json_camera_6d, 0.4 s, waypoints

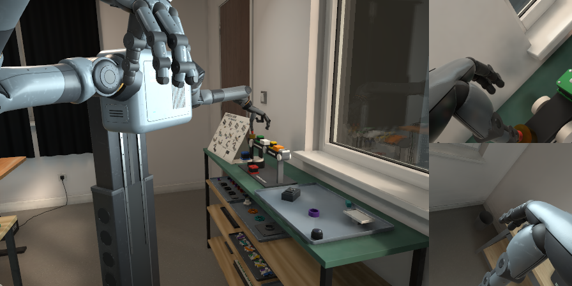R -83 -91 411, 3 98 21, 76 12 -64, 96, tips 17 -13 122, 29 106 123, 6 107 125, -18 107 121. L 259 -87 1736, 10 97 23, -99 11 -3, 70, tips 15 -3 123, 27 -90 124, 6 -90 125, -13 -40 67. Base. Camera 515, -2 -98 -21
{"right": {"position": [-0.083, -0.091, 0.411], "rotation": [0.647, -0.182, 0.740, 0.762, 0.117, -0.637], "gripper": 0.096, "thumb": [0.017, -0.013, 0.122], "index": [0.029, 0.106, 0.123], "middle": [0.006, 0.107, 0.125], "ring": [-0.018, 0.107, 0.121]}, "left": {"position": [0.259, -0.087, 1.736], "rotation": [0.055, 0.228, -0.972, -0.994, 0.109, -0.031], "gripper": 0.070, "thumb": [0.015, -0.003, 0.123], "index": [0.027, -0.090, 0.124], "middle": [0.006, -0.090, 0.125], "ring": [-0.013, -0.040, 0.067]}, "base": [0.000, 0.000, 0.000]}

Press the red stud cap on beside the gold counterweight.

{"right": {"position": [-0.081, -0.094, 0.413], "rotation": [0.647, -0.179, 0.741, 0.762, 0.117, -0.637], "gripper": 0.096, "thumb": [0.017, -0.013, 0.122], "index": [0.029, 0.106, 0.124], "middle": [0.006, 0.107, 0.125], "ring": [-0.018, 0.107, 0.121]}, "left": {"position": [0.259, -0.097, 1.737], "rotation": [0.058, 0.221, -0.974, -0.991, 0.129, -0.030], "gripper": 0.068, "thumb": [0.020, -0.005, 0.124], "index": [0.027, -0.090, 0.124], "middle": [0.006, -0.090, 0.125], "ring": [-0.013, -0.040, 0.067]}, "base": [0.000, 0.000, 0.000]}
